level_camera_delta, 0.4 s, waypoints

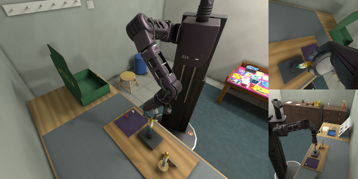R 71 526 403, 17 98 -5, -93 17 31, 16, tips 12 26 104, 20 56 105, 5 52 105, -8 35 47, -18 35 43. Base. Camera 727, -1 65 76, 100 2 0

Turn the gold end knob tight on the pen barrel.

R501499500500398500507t500495500i500500500m501505500r500499505l501498505 B500500500
